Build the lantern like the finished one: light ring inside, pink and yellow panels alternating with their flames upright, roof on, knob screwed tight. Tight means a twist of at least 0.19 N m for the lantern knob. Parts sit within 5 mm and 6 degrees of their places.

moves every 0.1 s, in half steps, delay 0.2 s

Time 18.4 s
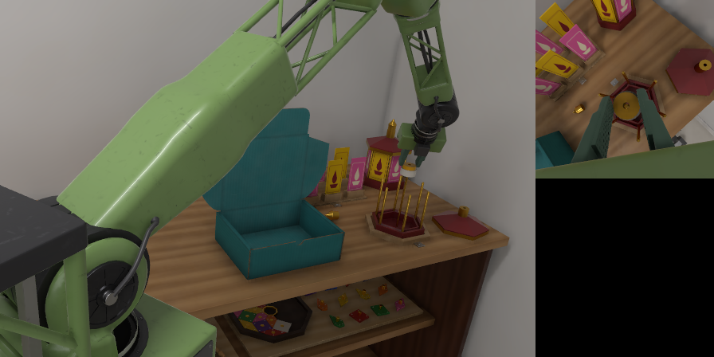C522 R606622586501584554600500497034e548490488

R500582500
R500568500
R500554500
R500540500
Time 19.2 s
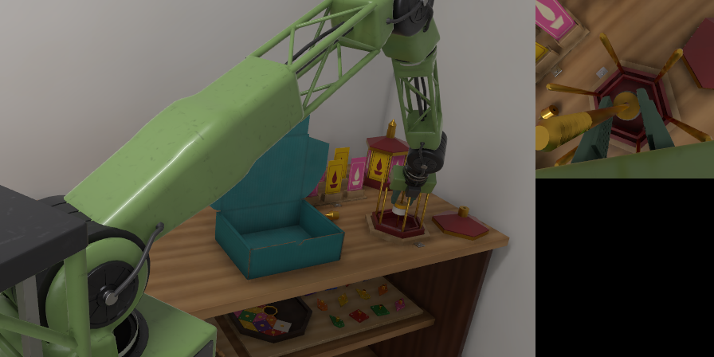C522 R606649586501584555600500497034e555508496

hold
R500500500500500500510
hold
hold
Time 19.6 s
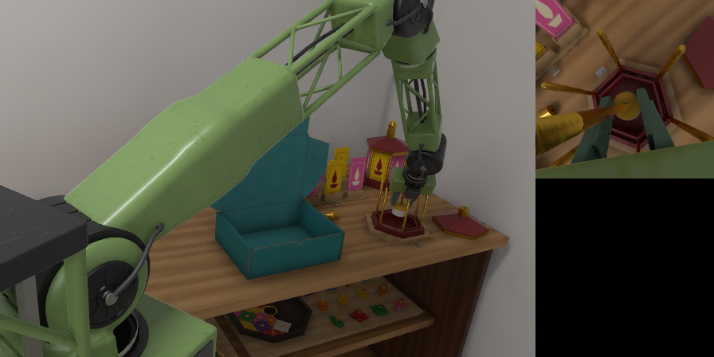C522 R606650586502584554600500497034e555509496

hold
hold
hold
R499486497
R500468491
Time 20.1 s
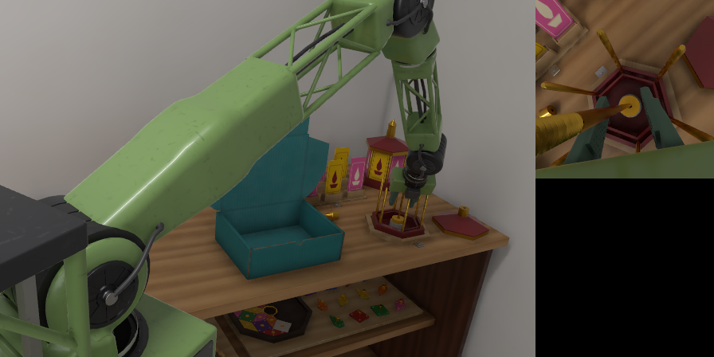C522 R606650586502584554600500497044e555509496

R500438482
R500418475
R499410472501506498500
R501410476504512497478
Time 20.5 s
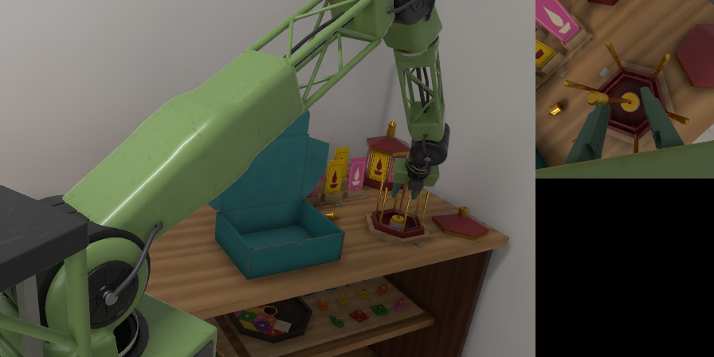C522 R606641583502584555600500497044e553503493

R498414487505522496500
R496416503506532492500
R484424530507534490500
R475438557507534490500
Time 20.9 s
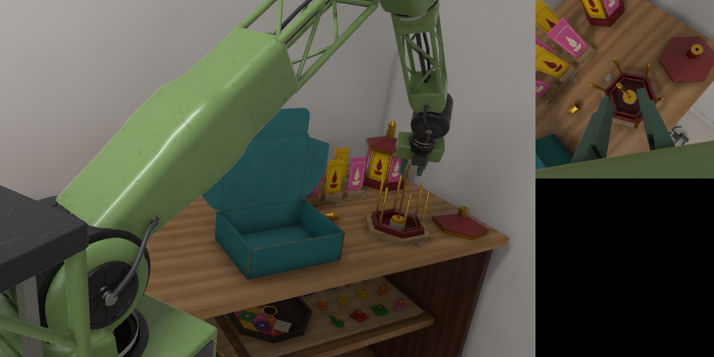C522 R606621579511582556599498484028e547487485

R470462579507536490500
R465484592506536492500
R465504597504536493500
R467514598503538495500
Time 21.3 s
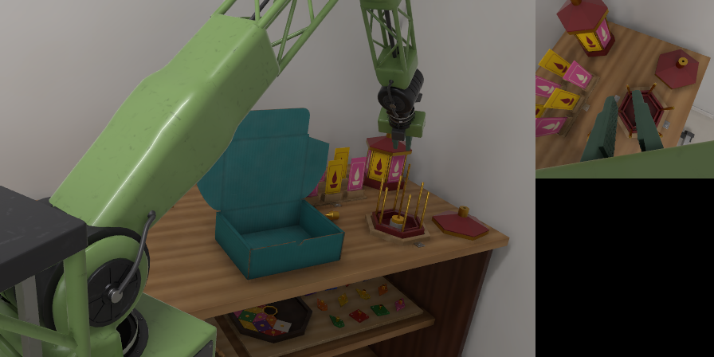C522 R600610592532577555591493458022e533479489

R468524596503538499500
R467532593502538501500
R470542588502538501500
R471548582503536504500
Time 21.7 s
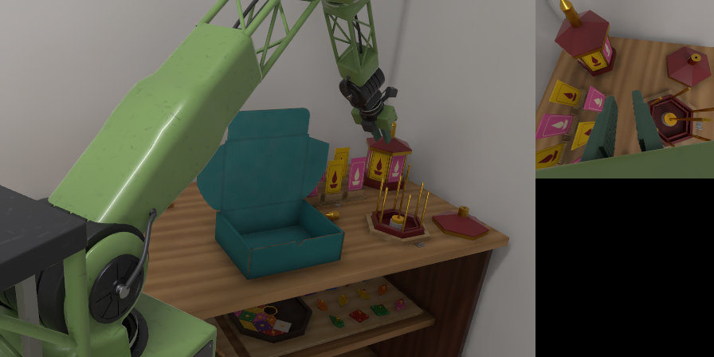C522 R592613613547576546575492435022e522488505

R474556570501536507500
R477558558500532509500
R485552537499522506500
R495536513500512504500
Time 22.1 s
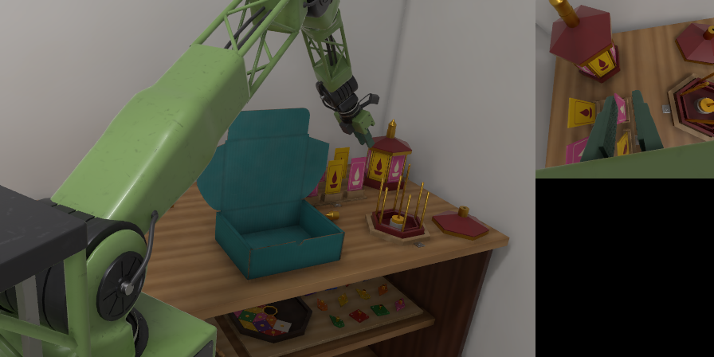C522 R586624629554578531555495416022e514506521

R500518500
hold
R500500500500500500500
hold
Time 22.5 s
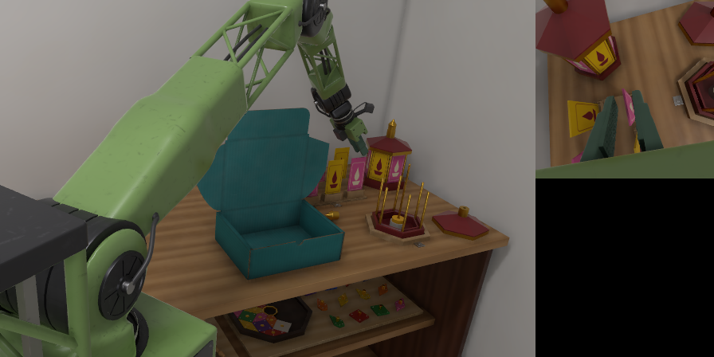C522 R584631632555579527548497412022e513517527

hold
R502510501
R502520501
R502534501498500499500
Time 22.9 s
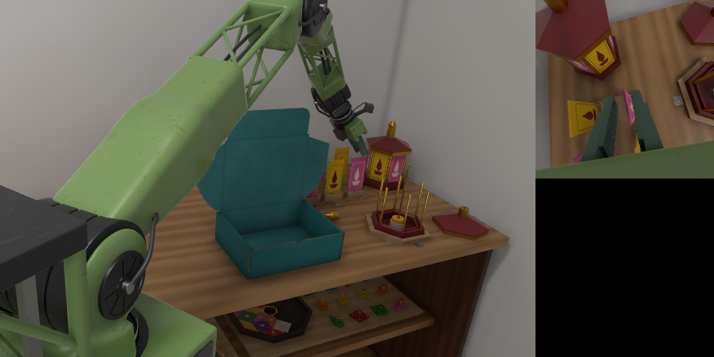C522 R584631632555579527548497412022e513517527

R502538501
R500536500
R500526500
R500510500
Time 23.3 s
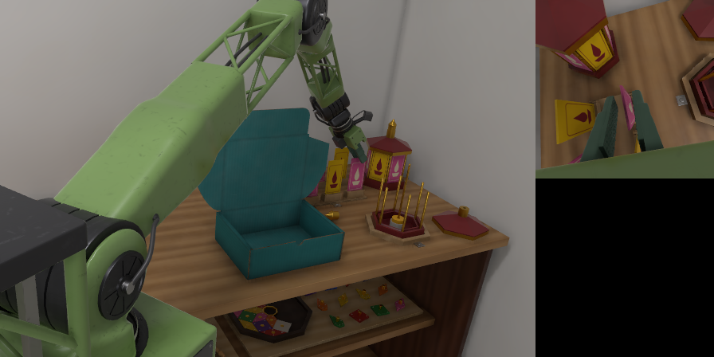C522 R585639633555580526548496412022e513521528

hold
hold
R500500500500500500478
hold
hold
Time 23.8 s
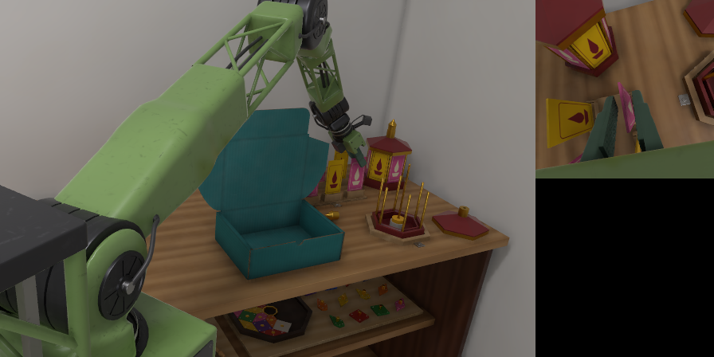C522 R585641632555579526548496412022e514523529

hold
hold
hold
hold
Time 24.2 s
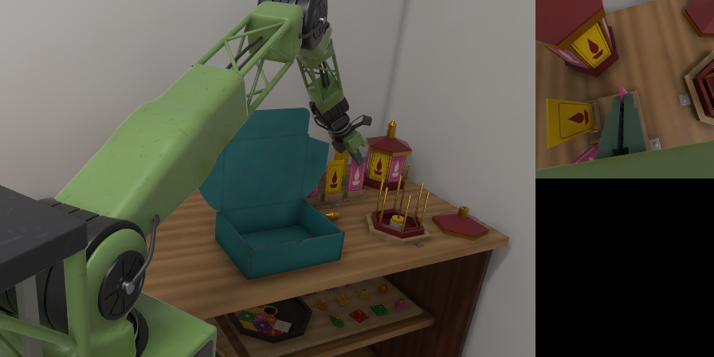C522 R585641633555579526548496412002e514523529

hold
R500486500
R500470500500502500500
R501450498500506500500
R507442495500514500500
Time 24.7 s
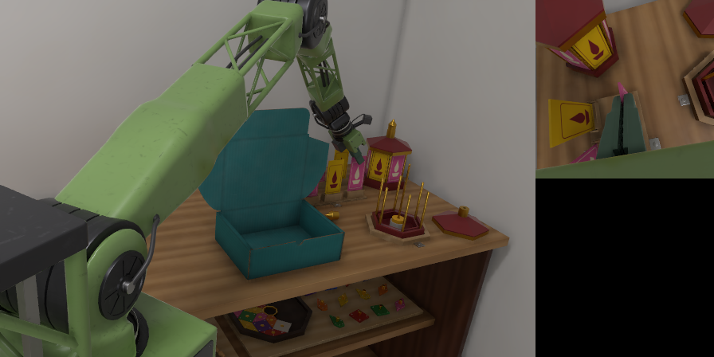C522 R585639633555579526547496412002e513523529

R524448483500524500500
R540462471500532500500
R551474463501536498500
R552482457503536499500
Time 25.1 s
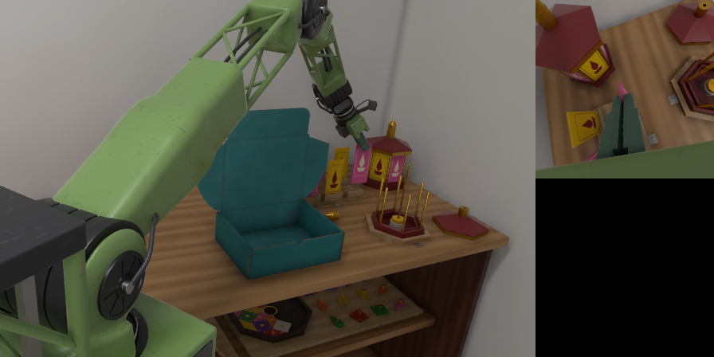C522 R588628630558579519535496406002e513518527

R552488457503536499500
R552492457500536500500
R550498456500536500500
R550500452501536498500
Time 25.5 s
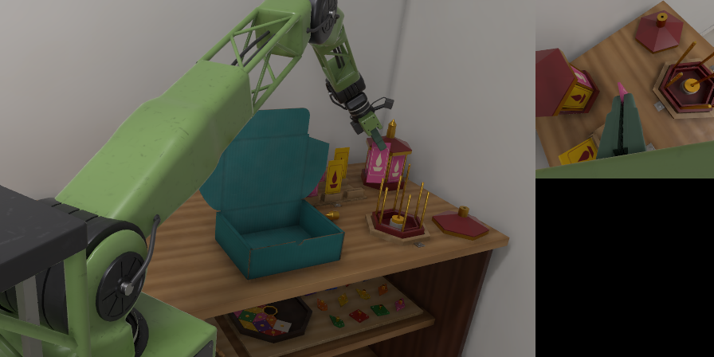C522 R599624621561579504509498400002e517519526

R548500451501536498500
R546502452500536500500
R545508449500536500500
R540510446501536498500
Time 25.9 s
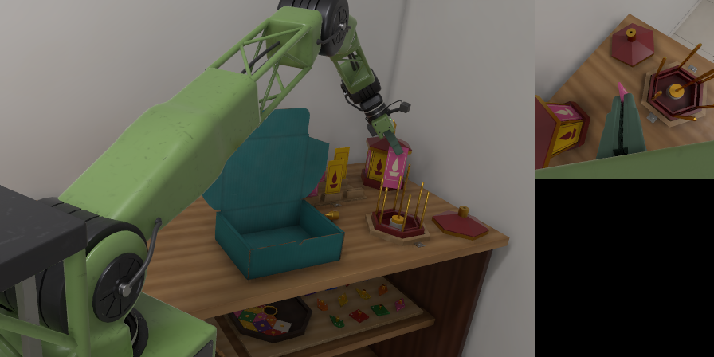C522 R610624611560579488481499402002e524525525

R528514442503536499500
R519518442502534501500
R506520454500526500500
R494518472500514500500
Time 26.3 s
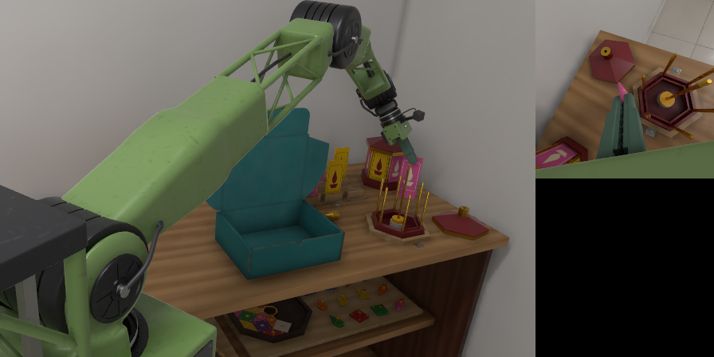C522 R618627599555579473456500410002e531530524

R493512487500506500500
hold
hold
hold
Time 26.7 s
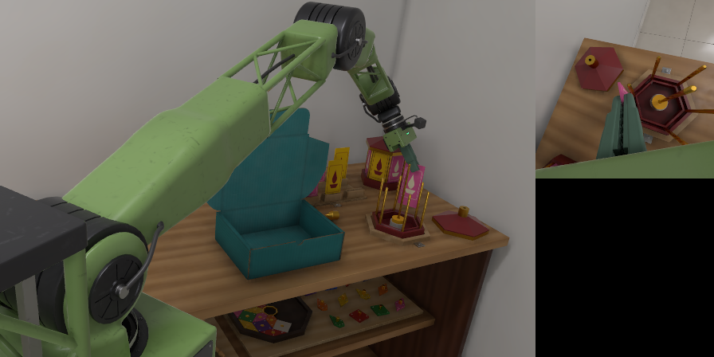C522 R618630593552579468447500415002e533531523

R496506495
R493516492500498500500
R495522493
R497526494
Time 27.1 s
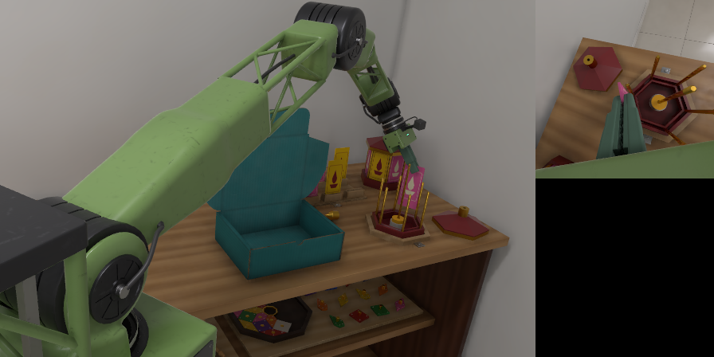C522 R617631593552579468447500415002e533531523

R499530497
R500528500
R500524500
R500518500
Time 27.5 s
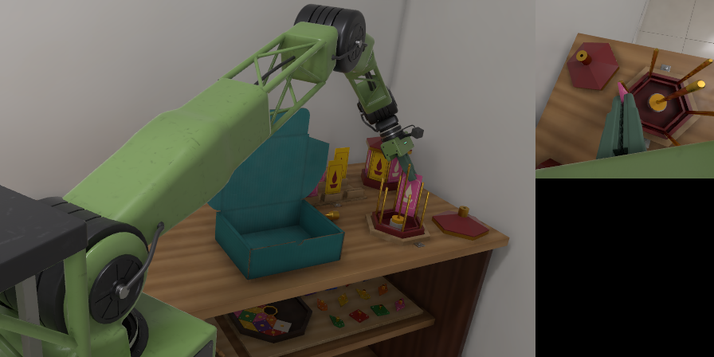C522 R617637592552579468448500415002e533532523

R500510500
hold
hold
R500500500500500500516
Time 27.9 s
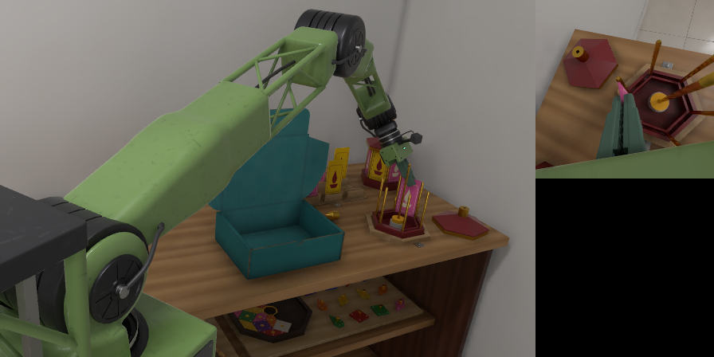C522 R617640592552579468448500415002e533534524

hold
hold
hold
hold
hold
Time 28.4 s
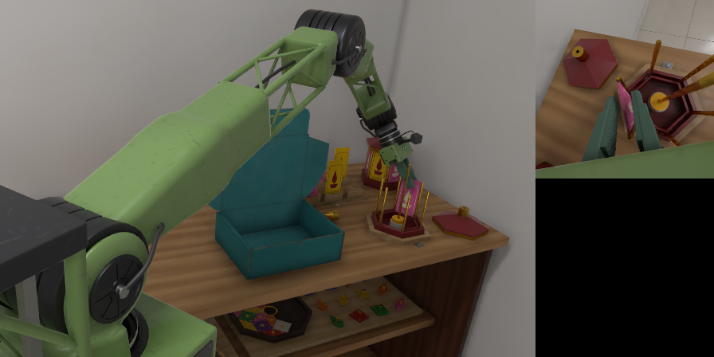C522 R617640592552579468448500415022e533534524

R500486500
R500466500500498500500
R499434502500490500500
R495408506498482499500
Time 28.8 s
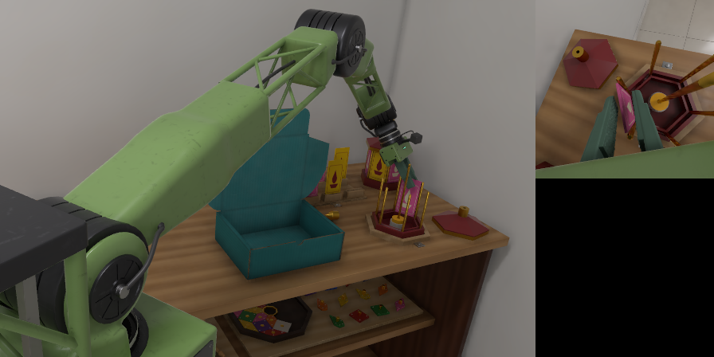C522 R617639592552579468448500415022e533534524

R482396509498476499500
R468398517500472500500
R452404527499470502500
R438416537497468501500
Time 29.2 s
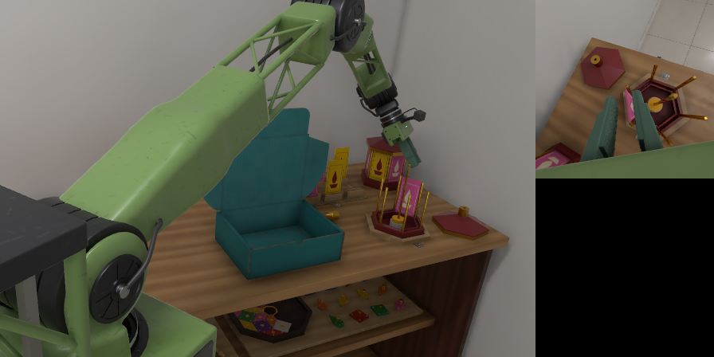C522 R615621593556579474458500409022e529519519

R426436551498468499500
R420456562498470499500
R421478574498470499500
R424500584499470502500
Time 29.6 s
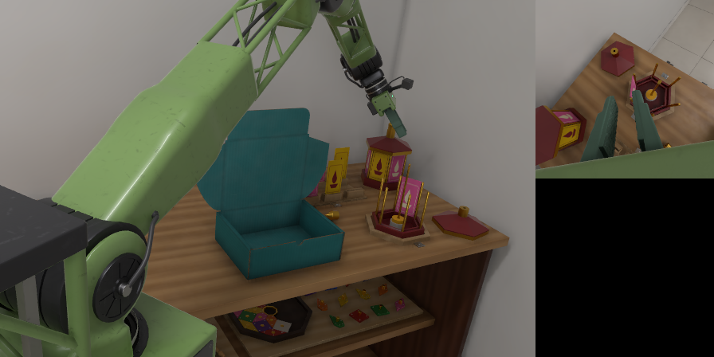C522 R602603601560579487481499402022e518502516

R431518593499468502500
R441530595500468500500
R451542598500468500500
R461552597498468499500
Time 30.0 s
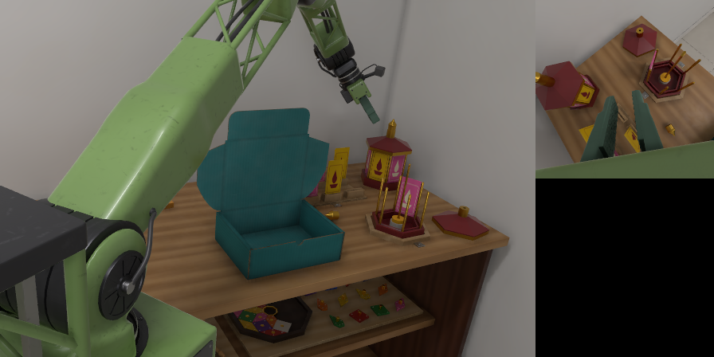C522 R585602618561579501504497400022e508502521

R470566595498468499500
R479574588500470500500
R491580574500470500500
R496582559500472500500
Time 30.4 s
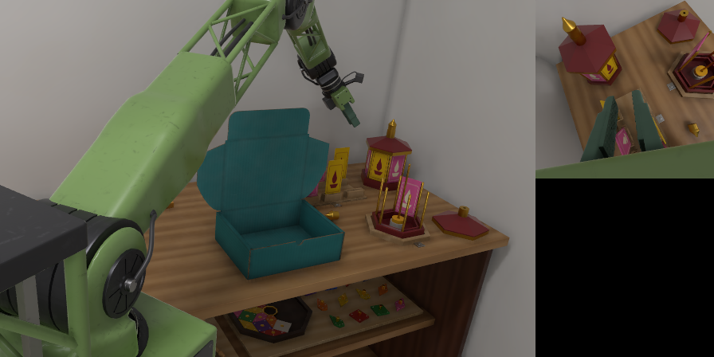C522 R576613639560579514528496404022e503517530

R498566535502480501500
R500544513502490501500
R502518501
R502508501500498500500
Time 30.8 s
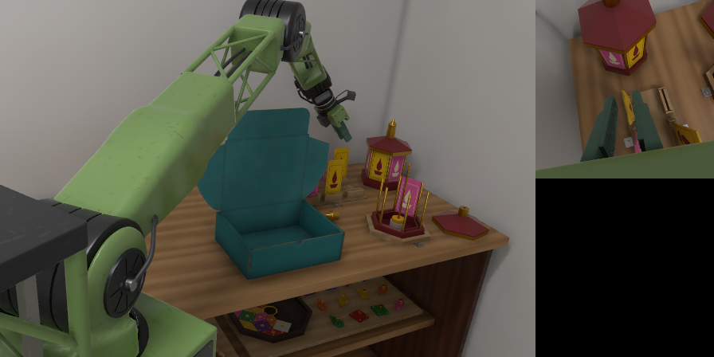C522 R574629652556579524546495411022e504532536

hold
hold
R501510498
R501518498503500499500
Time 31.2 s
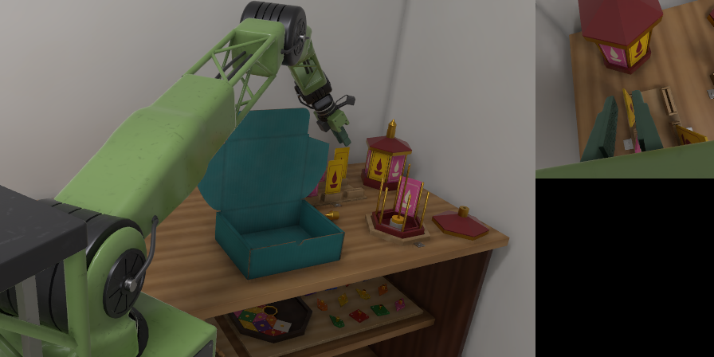C522 R574632652555579526547495412022e505534537

R500530500
R501536498
R501536498
R500524500
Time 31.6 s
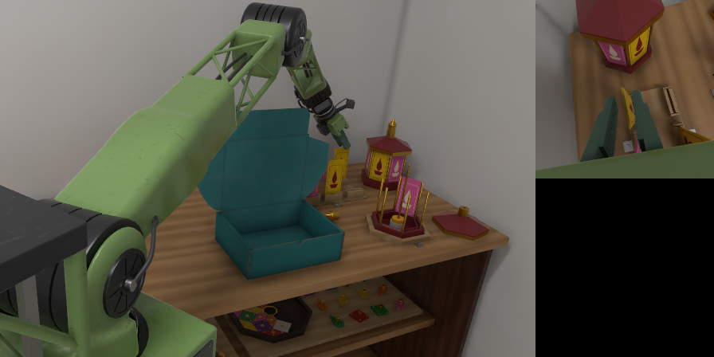C522 R574635652556579527547496412022e505535537

R500510500
hold
R500500500
R500500500500500500478
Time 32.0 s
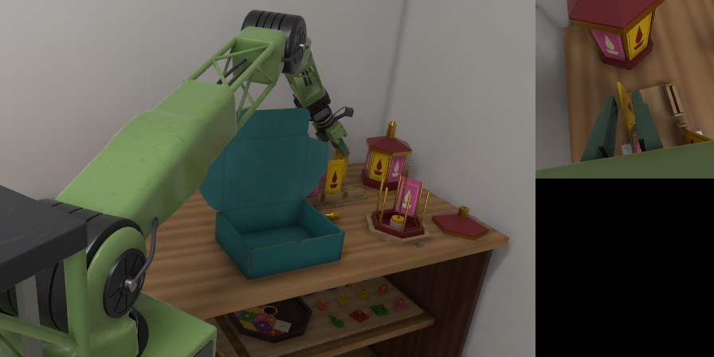C522 R574641652556579527547496412022e505538538

R500500500
hold
hold
hold
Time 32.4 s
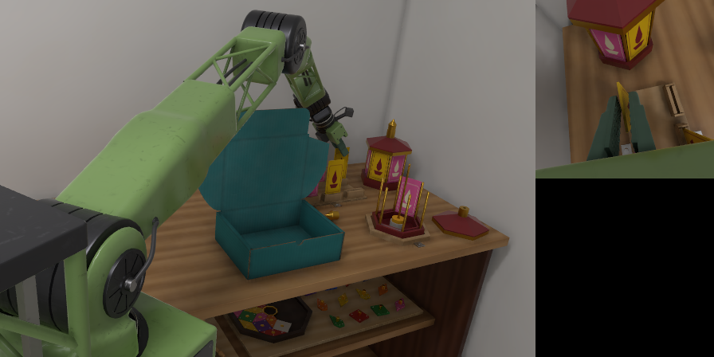C522 R574641652556579527547496412007e505538538

hold
hold
hold
R500486500
R500468500
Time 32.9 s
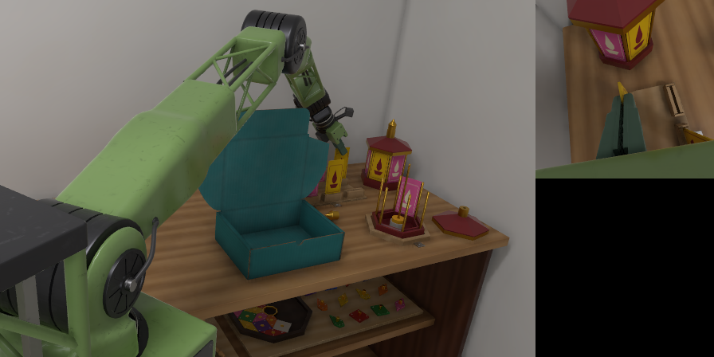C522 R574641652556579527547496412002e505538538

R503444490
R510430476
R525438448501500503500
R540460424
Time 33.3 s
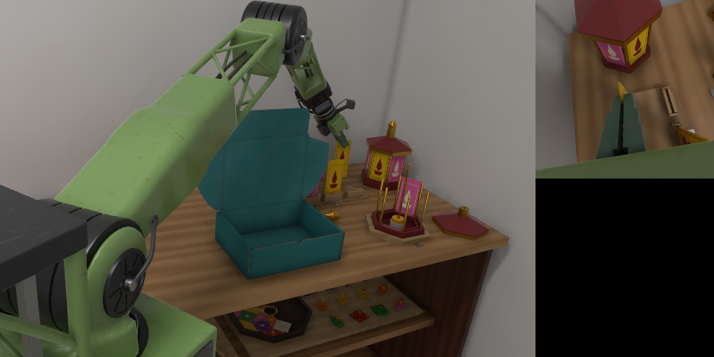C522 R574632651556578527547496412002e505533536

R547478410502500501500
R545488406
R546496404
R547502405501502503500
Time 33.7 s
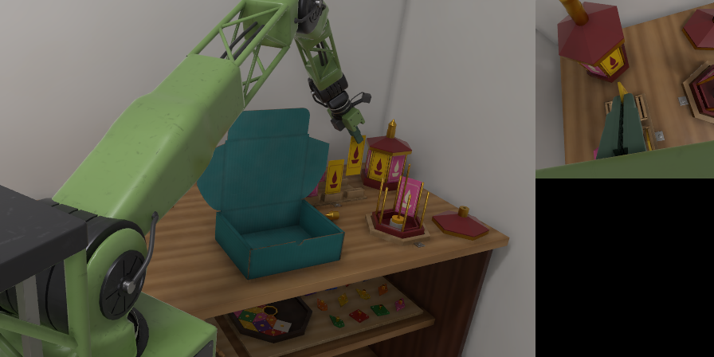C522 R583624634555578528548498412002e510515527

R547508405
R547510407
R544516412502500501500
R541520422
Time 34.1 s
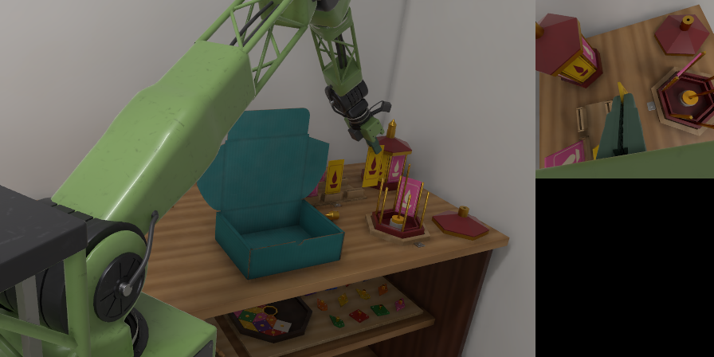C522 R594625614555579529547499412002e518503517

R529520445
R514518469
R504510488
R502504496
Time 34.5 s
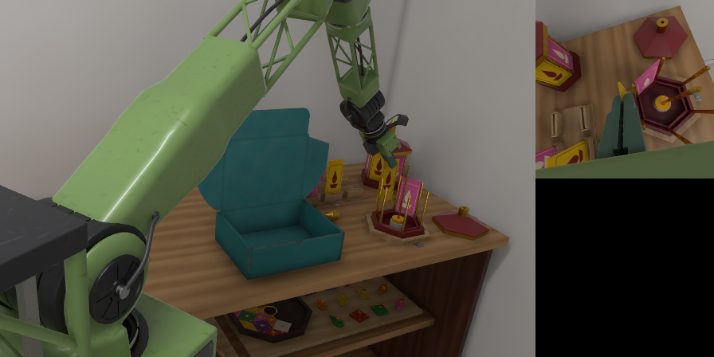C522 R601629599554579529547500412002e525498510

hold
hold
R503506495
R507516490
R507524490
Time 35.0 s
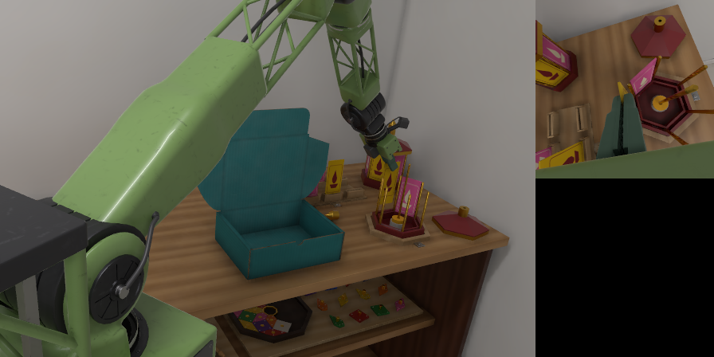C522 R601630598554579529547500412002e526498509

R505526494
R502528496
R501530498
R500526500
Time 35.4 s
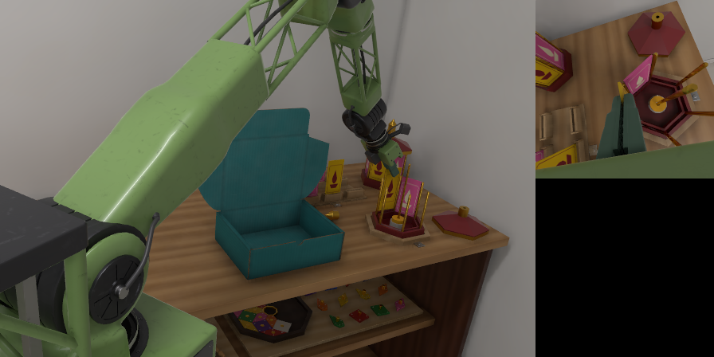C522 R603634597554579529547500412002e528500510

R500520500
R500510500
hold
hold
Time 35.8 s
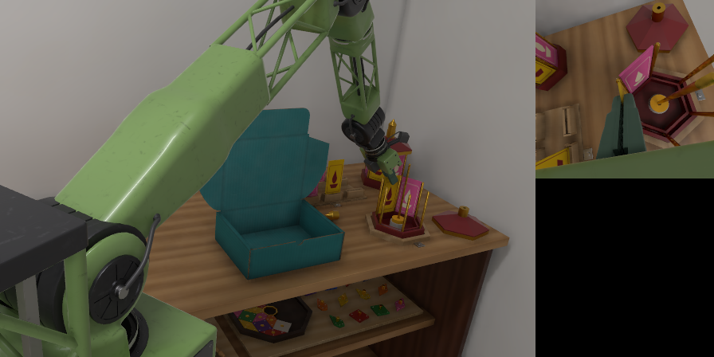C522 R603640596554579529547500412002e529504511

R500500500500498500516
hold
hold
hold
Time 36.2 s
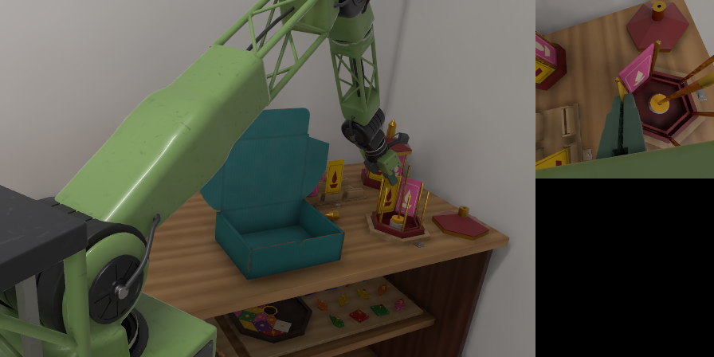C522 R603640596554579530548500412006e529504512

hold
hold
hold
R500486500
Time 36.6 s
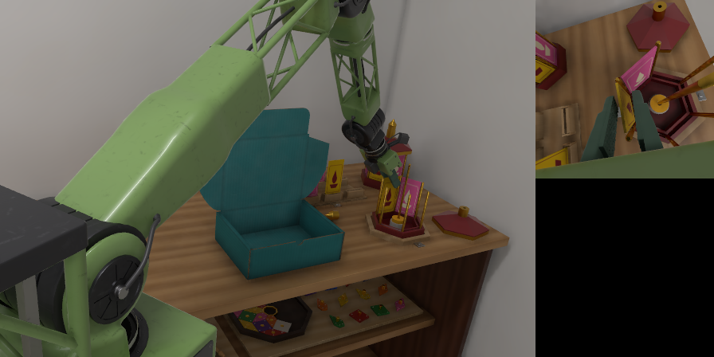C522 R603640596554579530548500412022e529504511

R497468501
R493440505
R486422513498502499500
R467422532
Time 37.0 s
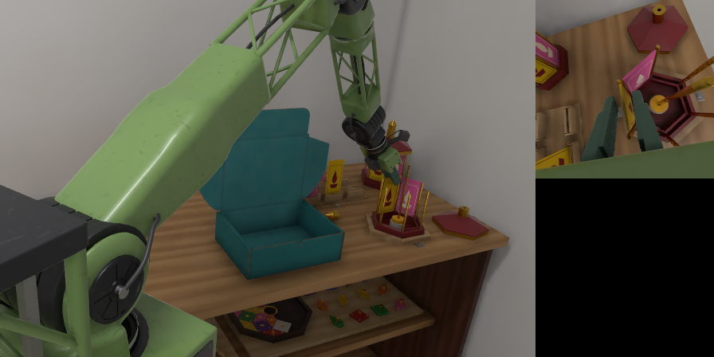C522 R603637596554579530548500412022e529502511

R448436552
R433458564497500501500
R427474570
R424488575498500499500
